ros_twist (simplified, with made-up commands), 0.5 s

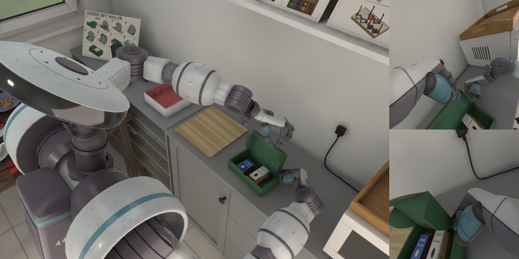R 762 -77 847, -6 87 -49, 98 -4 -19, 0, tips 30 55 100, 26 60 154, 9 54 93. L 711 -48 1054, 8 -18 -98, -83 53 -16, 22, tips 25 -47 154, 30 -68 155, 6 -110 155. Base. Camera -77 -515 1958, 46 56 -69, 77 -64 -1

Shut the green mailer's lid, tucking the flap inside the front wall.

right_twist: {linear: {x: -0.003, y: 0.002, z: 0.001}, angular: {x: 0.00, y: 0.01, z: -0.05}}
right_gripper: {position: 0.000}
right_thumb: {thumb_x: 0.000, thumb_y: -0.002, thumb_z: 0.000}
right_index: {index_x: 0.000, index_y: 0.000, index_z: 0.000}
right_middle: {middle_x: 0.000, middle_y: 0.000, middle_z: 0.000}
left_twist: {linear: {x: 0.016, y: 0.005, z: 0.008}, angular: {x: 0.11, y: -0.08, z: 0.67}}
left_gripper: {position: 0.022}
left_thumb: {thumb_x: 0.000, thumb_y: 0.000, thumb_z: 0.000}
left_index: {index_x: 0.000, index_y: 0.000, index_z: 0.000}
left_middle: {middle_x: 0.000, middle_y: 0.000, middle_z: 0.000}
cmd_vel: {linear: {x: 0.000, y: 0.000}, angular: {z: 0.000}}
